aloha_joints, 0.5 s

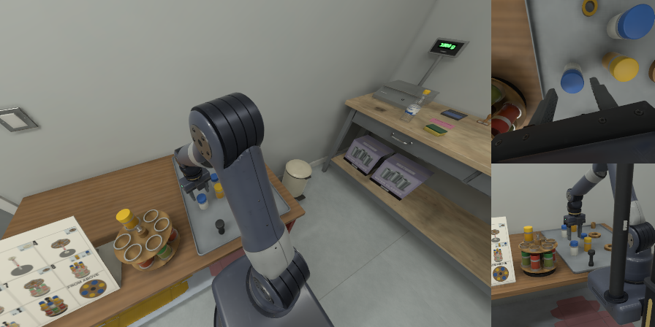R joints -15 32 95 0 53 -1, 465 111 108, 0 0 -100, 27 -96 0, 56. Torso joints 501. Base. Camera 13 118 708, 63 -31 -71, -45 -89 0
[-0.265, 0.566, 1.653, 0.005, 0.922, -0.016, 0.51, 0.501, 0.000, 0.000, 0.000]

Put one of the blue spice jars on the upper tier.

[-0.266, 0.614, 1.668, 0.005, 0.858, -0.014, 0.51, 0.501, 0.000, 0.000, 0.000]
